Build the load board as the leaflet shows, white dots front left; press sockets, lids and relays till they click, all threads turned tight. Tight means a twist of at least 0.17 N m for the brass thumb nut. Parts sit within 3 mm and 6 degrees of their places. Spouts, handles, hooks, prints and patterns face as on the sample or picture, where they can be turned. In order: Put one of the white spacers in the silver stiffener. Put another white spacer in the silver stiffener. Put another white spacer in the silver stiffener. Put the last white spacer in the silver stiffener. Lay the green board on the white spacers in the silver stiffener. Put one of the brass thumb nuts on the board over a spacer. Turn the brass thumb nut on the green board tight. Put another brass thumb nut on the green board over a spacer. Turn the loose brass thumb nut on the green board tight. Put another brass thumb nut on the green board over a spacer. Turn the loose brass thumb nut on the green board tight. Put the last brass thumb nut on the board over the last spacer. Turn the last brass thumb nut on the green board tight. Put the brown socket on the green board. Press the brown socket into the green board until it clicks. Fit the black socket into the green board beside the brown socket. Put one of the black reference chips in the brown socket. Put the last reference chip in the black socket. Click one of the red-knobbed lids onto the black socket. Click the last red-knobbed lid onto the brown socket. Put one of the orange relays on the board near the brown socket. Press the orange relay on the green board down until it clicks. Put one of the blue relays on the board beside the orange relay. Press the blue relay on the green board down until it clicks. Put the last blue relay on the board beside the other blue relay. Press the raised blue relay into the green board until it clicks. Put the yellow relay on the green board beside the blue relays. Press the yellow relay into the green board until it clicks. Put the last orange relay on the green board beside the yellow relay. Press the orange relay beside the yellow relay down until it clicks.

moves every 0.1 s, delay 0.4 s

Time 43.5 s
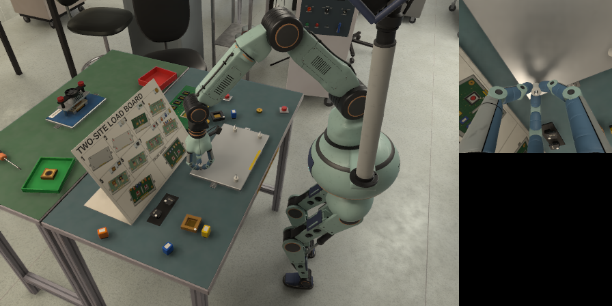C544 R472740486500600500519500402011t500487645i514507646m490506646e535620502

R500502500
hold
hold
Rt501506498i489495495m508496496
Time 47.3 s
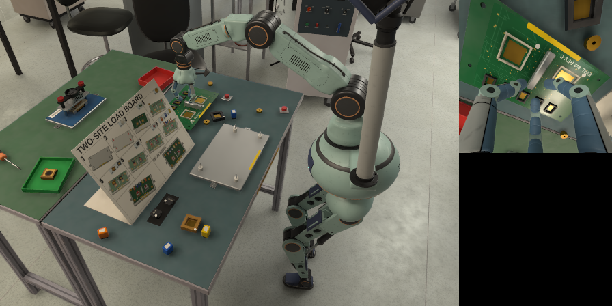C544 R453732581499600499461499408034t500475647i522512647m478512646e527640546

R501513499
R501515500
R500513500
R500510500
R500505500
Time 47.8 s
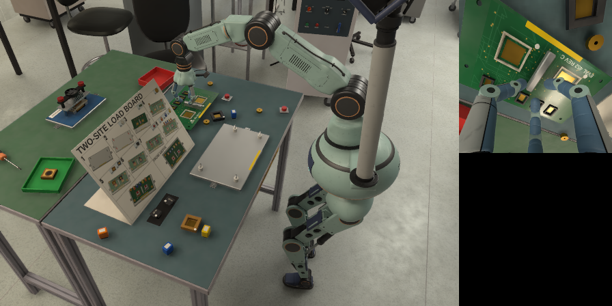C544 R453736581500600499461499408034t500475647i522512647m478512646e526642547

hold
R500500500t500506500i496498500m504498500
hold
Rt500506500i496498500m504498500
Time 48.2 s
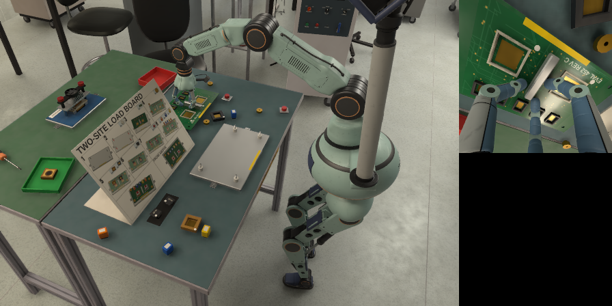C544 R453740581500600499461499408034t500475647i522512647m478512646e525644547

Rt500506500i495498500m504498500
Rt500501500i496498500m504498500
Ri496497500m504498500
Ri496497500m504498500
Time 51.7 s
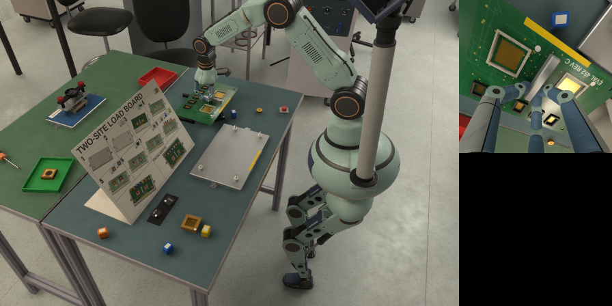C544 R481729573499600499461499408006t500483646i504506645m494506644e544616540

R527498449
R515498444
R503498442
R495498441
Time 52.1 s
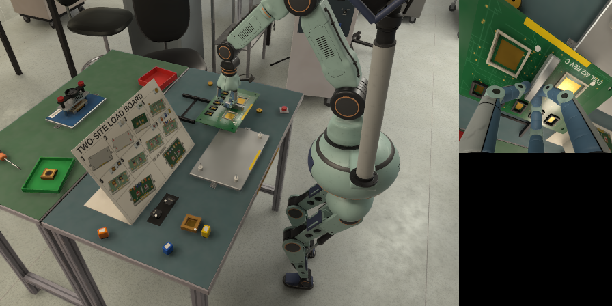C544 R502729559499600500461499408006t500483646i504506645m494506644e557605531

R491498442
R490499442
R491501448
R492502456
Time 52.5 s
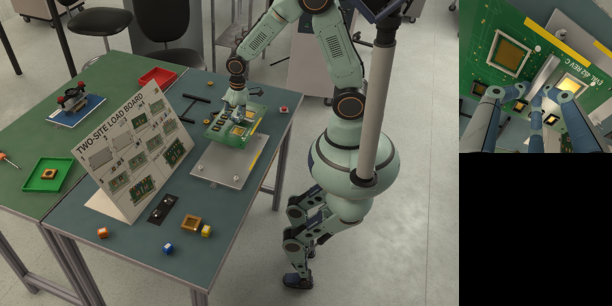C544 R505729530500600500461500408006t500483646i504506645m494506644e561601522

R493504470
R496505484
R498503494
hold
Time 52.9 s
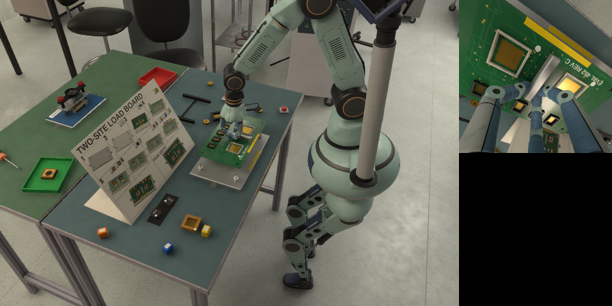C544 R502730511500600500461500408006t500483646i503506645m494506644e558602514

R500498500
hold
hold
hold
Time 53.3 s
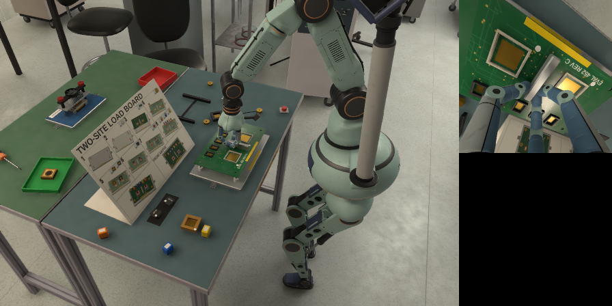C544 R500732507500600499461500408006t500483646i503506645m494506644e556603513

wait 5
R500499500
hold
hold
hold
R500499500
R500502500500499500500
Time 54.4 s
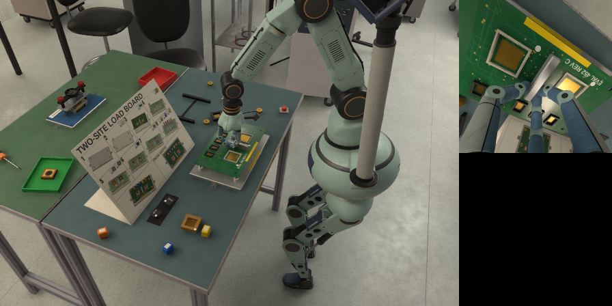C544 R500732507500600499461499408006t500483646i503506645m494506644e556603513

R500503501
R501503501501499500500
R501503500
R500503500
R500503500
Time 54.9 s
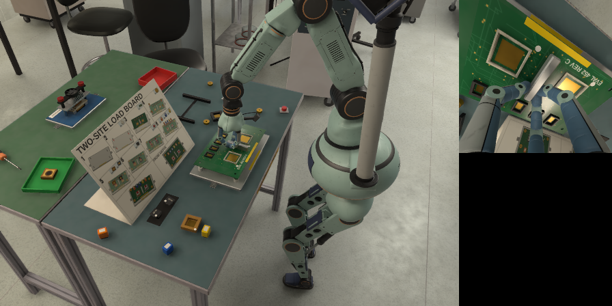C544 R500733507500600499462499408006t500483646i504506645m494506644e555604513

R500503500
R500502500
R500502500
R500502500
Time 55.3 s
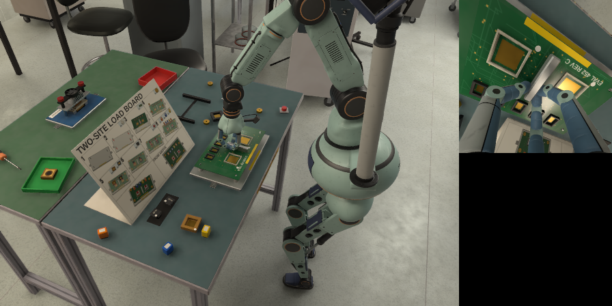C544 R500736507500600500462500407006t500483646i503506645m494506644e553605513

R501503500
R500504500
R500498500i467477463
hold
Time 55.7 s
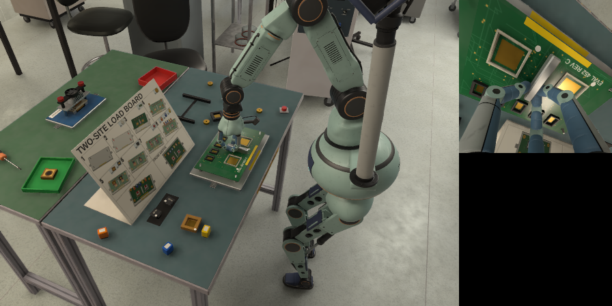C544 R500737507500600500462500407006t500483646i503506645m494506644e552605513

hold
hold
hold
hold
R501499500
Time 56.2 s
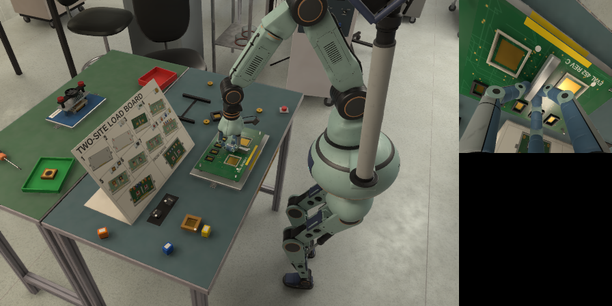C544 R500737507500600500462500407006t500483646i503506645m494506644e552605513

hold
R500499500
R499498500
hold
R500498499
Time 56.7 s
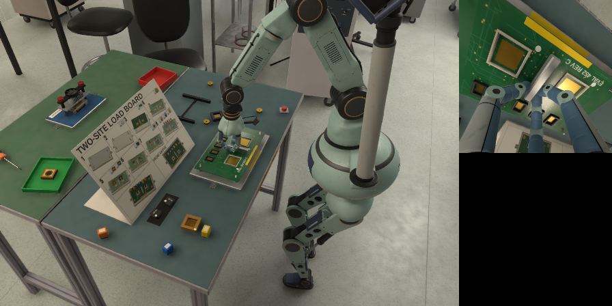C544 R501737507500600500462500407006t500483646i504506645m494506644e552605513

R501498499
R502498499
hold
R501498500
R501498501
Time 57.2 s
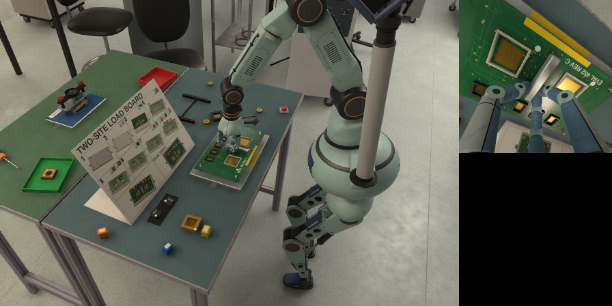C544 R500737507500600500462500407006t500483646i504506645m494506644e552605513

hold
R500498501
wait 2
R500499499
R500500499
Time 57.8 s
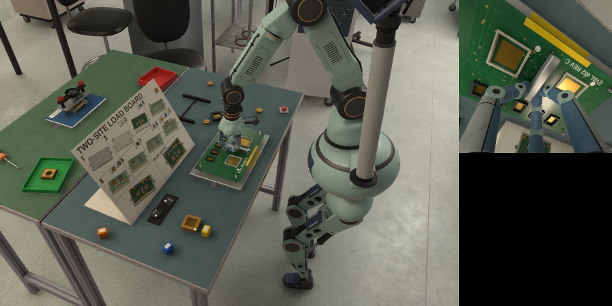C544 R501737507500600500462500407006t500483646i504506645m494506644e552605513

R500500500
hold
Rm531479468
hold
hold
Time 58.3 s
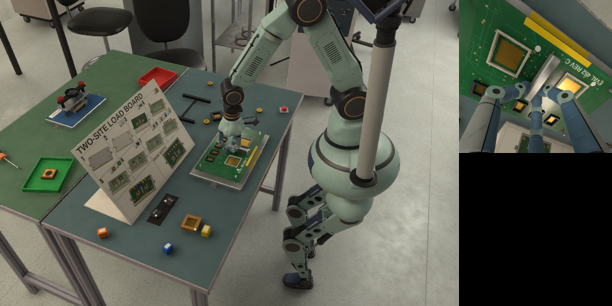C544 R501738507500600500462500407006t500483646i504506645m494506644e552606513

hold
Rt500531480i468477465m530480470
R500501500t500516492i482488486m516489488
R500500500t500499500i500500501m500500501
Rt500498500i502501500m498501500
R500499500t500496500i503502500m497502500
R500494501t500492499i513506499m491504500
R501488503t500491500i514505500m490504501
R506482512t500496500i514504500m490503501
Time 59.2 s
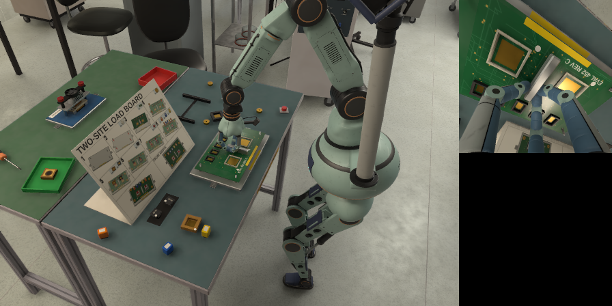C544 R501738507500600500462500407010t500481646i505507647m492507645e552606513

R511478523t500499501i509502501m491503502
R516483538i506500500m493500501
R521491548m496501501
R523496553i501500500
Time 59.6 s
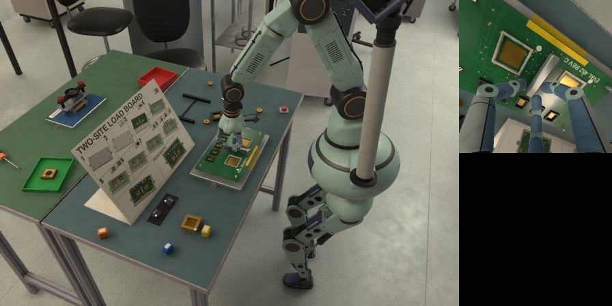C544 R502733509500600500462500407032t500473646i518514646m483513646e556603514

R523499554
R523500553
R523500553
R523500554
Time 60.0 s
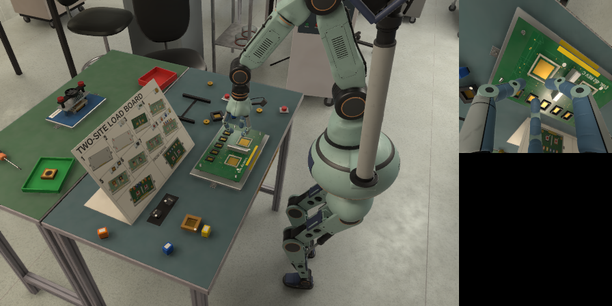C544 R510728528500600499462499407038t500473647i523514646m477513647e565599520

R523501554
R523503554
R522507551
R518515542
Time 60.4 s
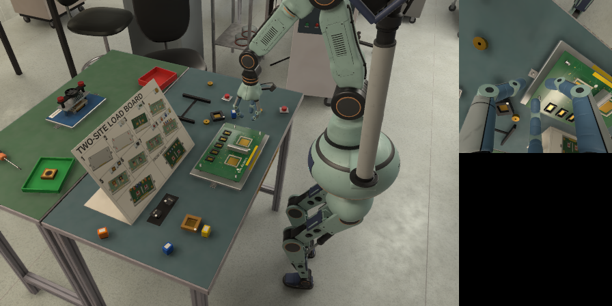C544 R520728552500600499463499407037t500473647i523513646m477513647e569598526

R512521530
R507520517
R503515507
R501508501500500500500
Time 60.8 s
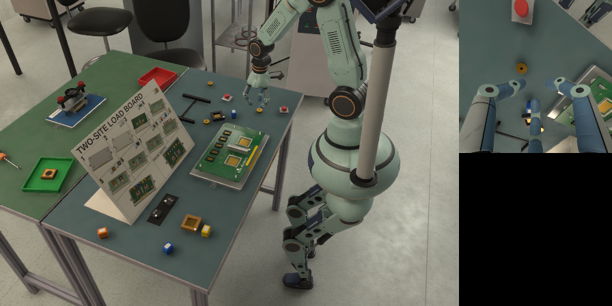C544 R530731573499600499463499407037t500473647i523513646m477513647e568600535

hold
hold
R500500500
hold
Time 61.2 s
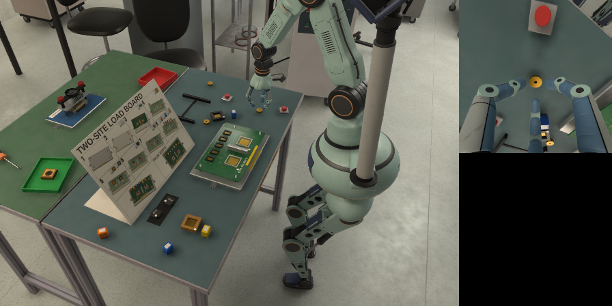C544 R532737577500600500462499407037t500473647i523513646m477513647e564604540

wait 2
R500504500
R499509500
R499513501
R500515501t500505500i496498500m504497500
R500514500
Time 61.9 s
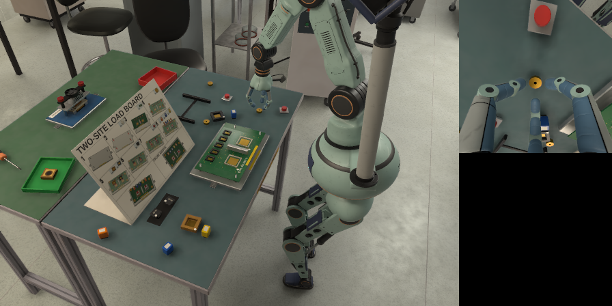C544 R532738577500600500462500407037t500473647i523513646m477513647e564604541

R500510500t500505500i496498500m505497500
R500505500t500505500i496498500m505498500
Rt500505500i496498500m505498500
Rt500505500i496497500m505497500
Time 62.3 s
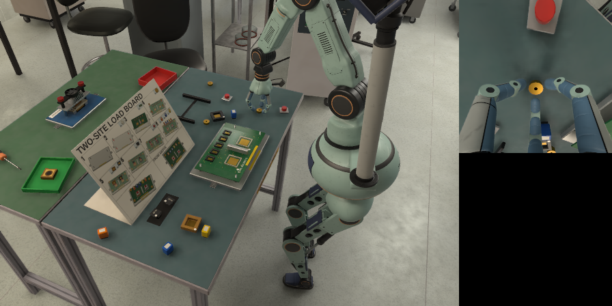C544 R531744578500600499462499407031t500477647i521512646m479512647e560607544

Rt500501499i499499499m501499499
Rt500509495i489493494m512493493
Rt500518490i478487486m522487485
Rt500523487i472484481m528484480
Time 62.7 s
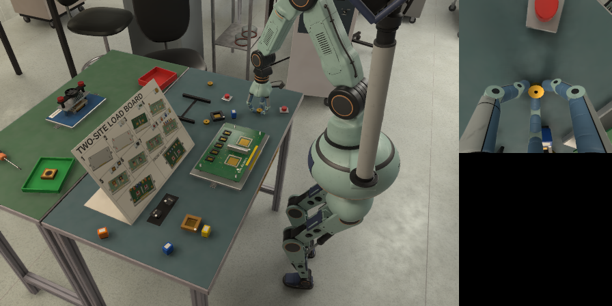C544 R531745578500600500462500407023t500481647i518510647m483510647e559608545

Rm526485482
Ri472484481
hold
R500499500
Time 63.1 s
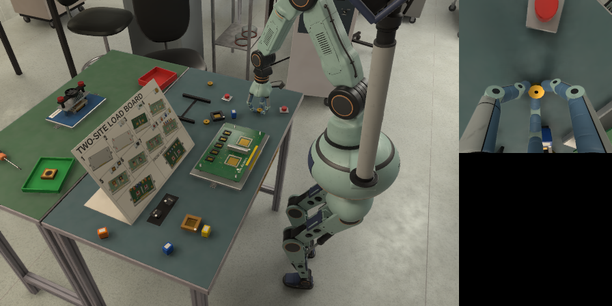C544 R531746578500600500462500407019t500483646i517509646m486508645e559608545

R500494500
R500488499500499500500
R500478496500496500500
R500469491500493500500
R499468481500485500500m526487483
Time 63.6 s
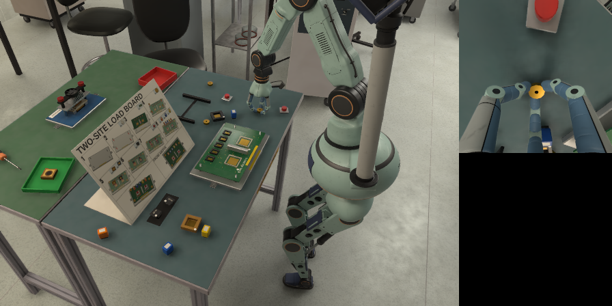C544 R531745578500600500462500407019t500484645i517510646m486508645e560607544

R499472471500476500500
R498482461500468500500
R498491455500462500500
R498496452499459500500
